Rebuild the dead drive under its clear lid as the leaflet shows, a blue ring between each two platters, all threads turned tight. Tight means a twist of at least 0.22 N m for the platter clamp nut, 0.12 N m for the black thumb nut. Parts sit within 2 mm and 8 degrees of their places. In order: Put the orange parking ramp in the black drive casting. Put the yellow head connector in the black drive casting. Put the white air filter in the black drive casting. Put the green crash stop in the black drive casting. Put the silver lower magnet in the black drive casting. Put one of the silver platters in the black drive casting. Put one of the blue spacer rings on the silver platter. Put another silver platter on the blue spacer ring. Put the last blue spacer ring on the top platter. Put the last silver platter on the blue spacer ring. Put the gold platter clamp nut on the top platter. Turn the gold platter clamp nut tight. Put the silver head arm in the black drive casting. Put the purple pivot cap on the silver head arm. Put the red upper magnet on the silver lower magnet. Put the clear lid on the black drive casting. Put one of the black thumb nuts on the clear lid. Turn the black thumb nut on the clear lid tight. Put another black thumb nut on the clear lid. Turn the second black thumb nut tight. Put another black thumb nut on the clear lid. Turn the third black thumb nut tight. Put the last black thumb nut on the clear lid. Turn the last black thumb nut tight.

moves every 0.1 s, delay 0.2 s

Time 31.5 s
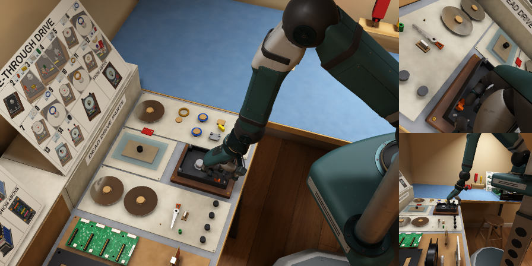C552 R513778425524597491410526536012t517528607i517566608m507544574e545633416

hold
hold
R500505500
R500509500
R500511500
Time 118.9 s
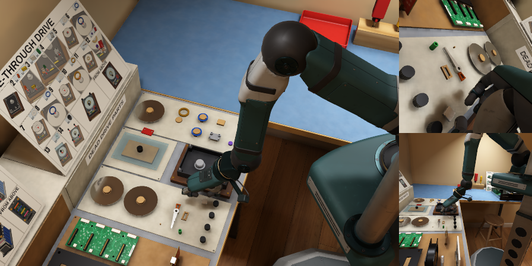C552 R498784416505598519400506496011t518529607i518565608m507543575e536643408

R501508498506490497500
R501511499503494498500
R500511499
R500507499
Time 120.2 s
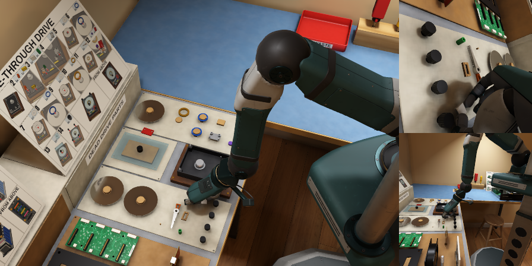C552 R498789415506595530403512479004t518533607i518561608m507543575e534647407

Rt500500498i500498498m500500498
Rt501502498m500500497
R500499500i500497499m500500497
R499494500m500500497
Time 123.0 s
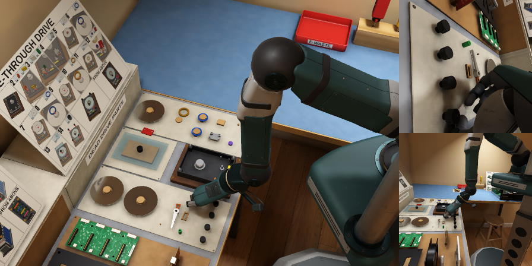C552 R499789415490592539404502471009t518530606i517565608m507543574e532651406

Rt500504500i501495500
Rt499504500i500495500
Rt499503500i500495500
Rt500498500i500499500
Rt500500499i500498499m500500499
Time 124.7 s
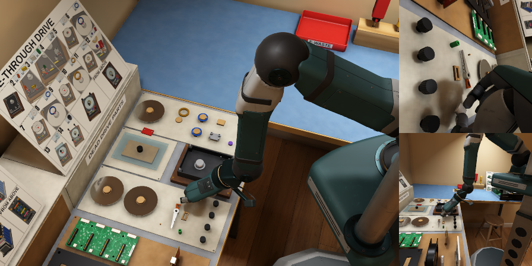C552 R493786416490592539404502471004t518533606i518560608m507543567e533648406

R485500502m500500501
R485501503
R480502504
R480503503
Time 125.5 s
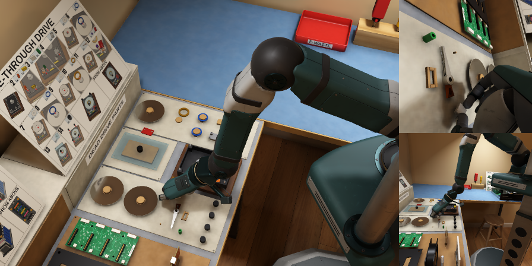C552 R478788419490592538404502471004t518533606i518560608m507543568e531652406

R500500500503497502500
R499500500507493504500
R500500501510490506500
R500500501511490506500
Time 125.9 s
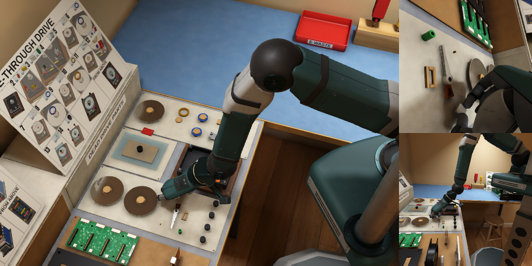C552 R478788419488590541405501468004t518533606i518560608m507543568e531652406

R500500501511491506500
R500500501510492505500
R500502501506495503500
R500505501503498501500
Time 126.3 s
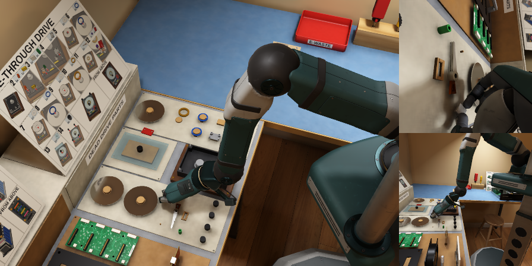C552 R477787420474582551410500456004t518533606i518560608m507543568e530655406

hold
hold
hold
Rt500501500i500499500
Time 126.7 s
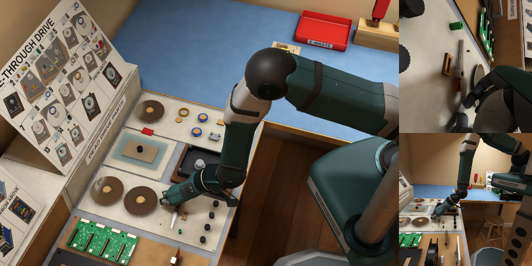C552 R477788420471579554412500453004t518533606i518560608m507543568e529657406

Rt499500500i500499500
Rt500498501i500502500
Rt500495500i500505500
Rt500495501i499507500m500500502
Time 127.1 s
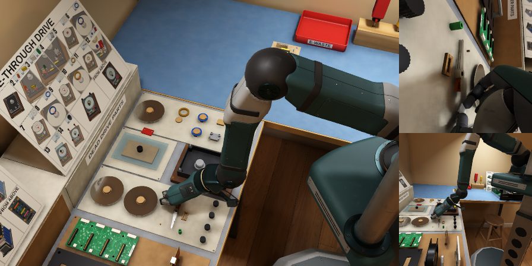C552 R477788420471579554412500453004t518533606i518560608m507543568e529657406

Rt500497500m500500504
Rm500500505
hold
Rm499500502
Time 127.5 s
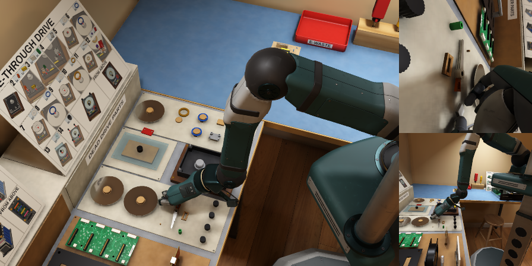C552 R477788420471579554412500453012t518528607i517566608m507543571e529657406

Rm499500501
Rt499500500
Rm500500501
hold
R501500499501499501500
R502501497502498501500
R503502495503497502500
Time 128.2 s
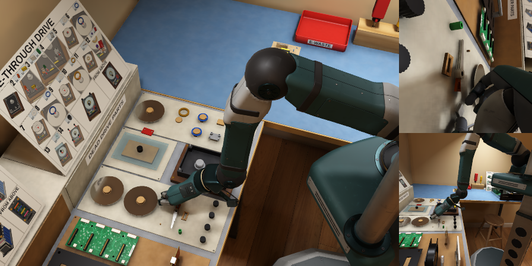C552 R477788420471579554412500453012t517528607i517567608m506543574e529657406

R503502495504496502500
R502501496503497502500
hold
hold
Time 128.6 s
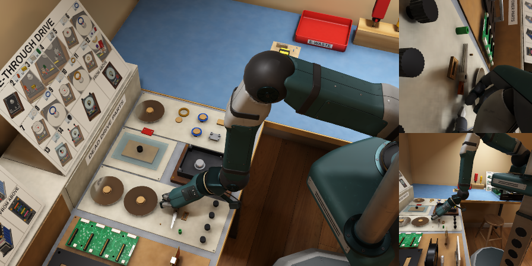C552 R478789419467576556414500449013t517528607i517567608m506543574e529659405

hold
Rt501505500i501495500
hold
Ri500495500
Ri500495500
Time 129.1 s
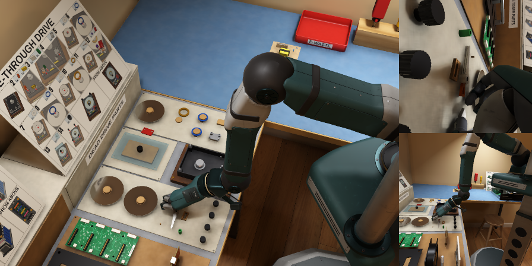C552 R478789418466576556414500448009t517530607i518565608m506543574e529659405

Ri501495500
Rt500502500i501495500
Ri500499500
Rt500501498i500498498m500500499
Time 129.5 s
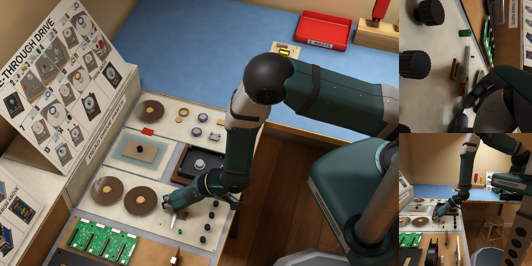C552 R478789418466576556414500448004t518532607i518559608m506543574e529659405

Rt500502497i500496497m500500497
hold
R500498500t500502499i500496499m500500497
R501495500m500500497
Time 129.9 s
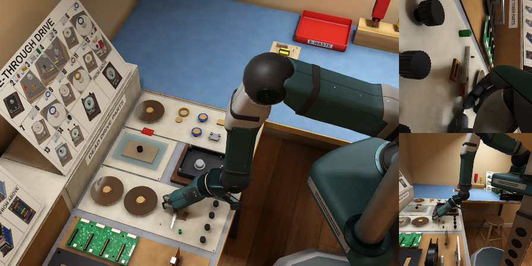C552 R478789418466576556414500448004t518532606i518559608m506543572e529659405

R501493500i501497499m500500497
R500492500
R499493500i501497498
hold
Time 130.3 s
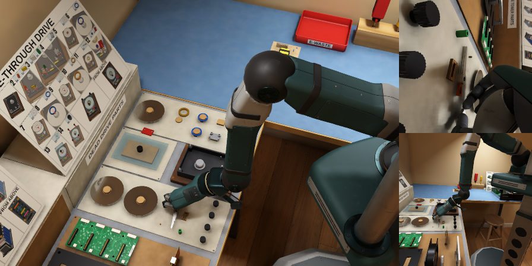C552 R478787418466576556414500448004t518533607i518559609m506543569e529656405

hold
hold
R500498500499501500500
R500496500497503501500
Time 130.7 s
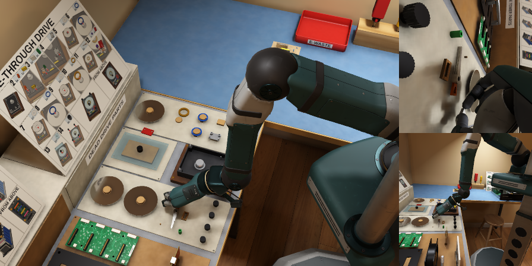C552 R478786418466576556414500448003t518533607i519559608m506543568e530656405

R499496500492507502500
R498497500488510502500
R497497500486512503500
R498497500485512503500
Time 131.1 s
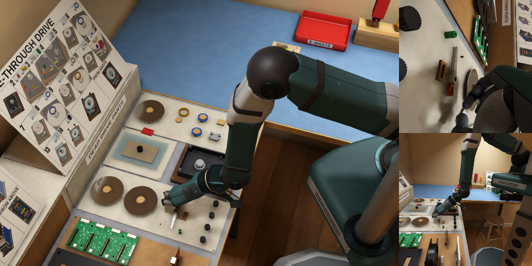C552 R478785418468579552411494454003t518533607i519559608m506543568e530654405

R498498500485513503500
R498499500485513503500
R498499500485513504500
R498499499485512504500
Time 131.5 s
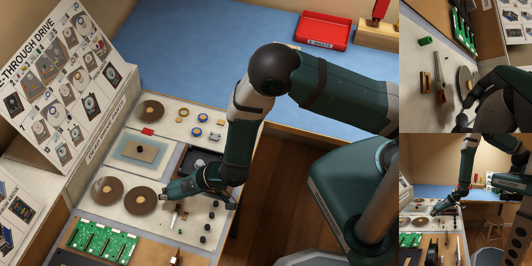C552 R477784417473588539405483473003t518533607i519559608m506543568e531654406

R498500499485512504500
R498500500485512504500
R498499500485512504500
R499499500485512503500
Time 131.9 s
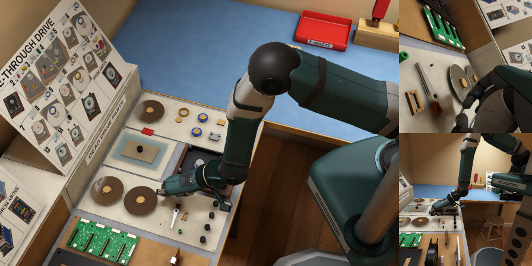C552 R476784417473593524404474494003t518533607i519559608m506543568e530654407

R499500500485512503500
R499500500484512504500
R498500500484513504500
R499500501485512504500
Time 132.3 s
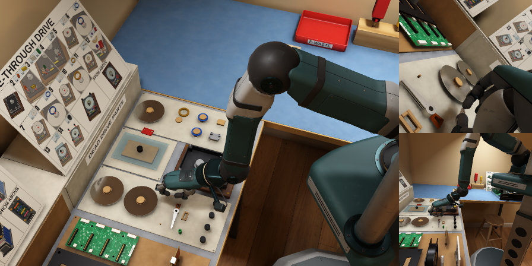C552 R475784416472596508406471517003t518533607i519559608m506543568e530655408

R499500501485512504500
R500500500485512504500
R499501500485512504500
R499501500485512504500
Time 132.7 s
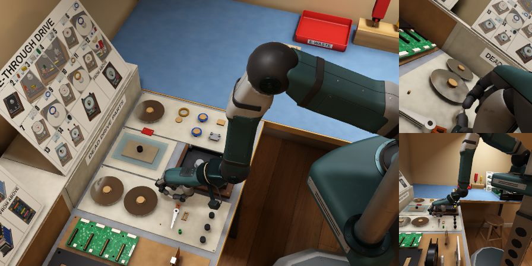C552 R475784415466594492413472540003t518533607i519559608m506543568e530656409

R499500500485512504500
R499500499485511504500
R500501499485511504500
R500502499485511504500
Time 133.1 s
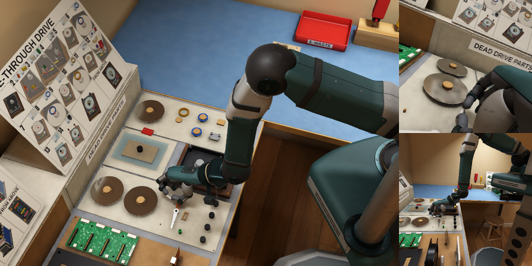C552 R474784415458588479423478559003t518533607i519559608m506543568e530658409

R500502500484512504500
R499501500485511504500
R499501500485511504500
R499502499486510504500
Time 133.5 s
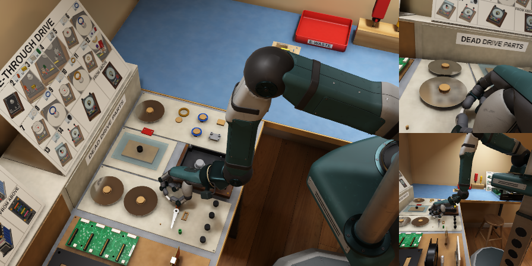C552 R473784414449580467434489575003t518533607i519559608m506543568e529660410

R500504499490507503500
R500505500495504502500
hold
hold
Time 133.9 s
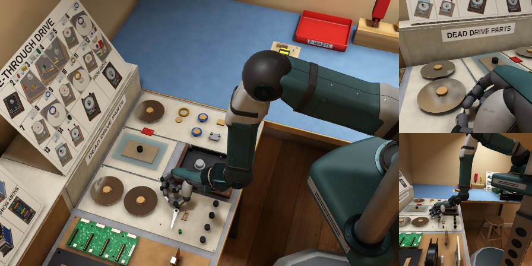C552 R473785413441571461444499583003t518533607i519559608m506543568e528663410

hold
R501502500
R500504500
R500503500
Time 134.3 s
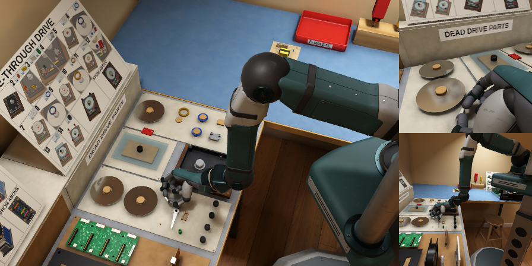C552 R473786413441570461445500583003t518533607i519559608m506543568e528663410

hold
hold
Rt501501499i500498499
Rt500499500i500499500
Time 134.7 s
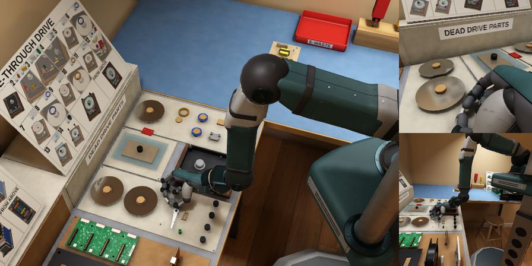C552 R473787413441570461445500583003t518533607i519559608m506543568e528664410

Rt500498500i500502500
Rt500495502i500505500
Rt499496500i499507500m500500502
Rm500500504
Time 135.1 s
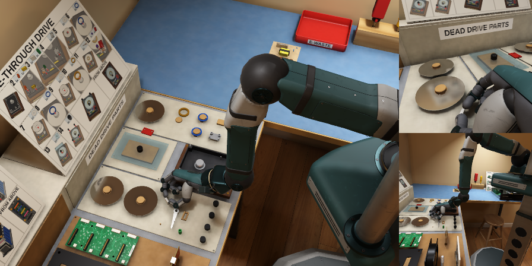C552 R473787413441570461445500583007t518530607i519561608m506543568e528664410

Rm500500504
Rm500500504
R500497500
R500492500501499499500
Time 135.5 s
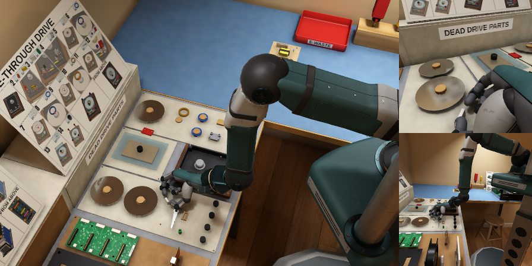C552 R473787413441570461445500583012t517528607i518566608m506543573e528664410

R500490500504497497500
R500493500508493494500
R499497500511491492500
R499499499512489491500
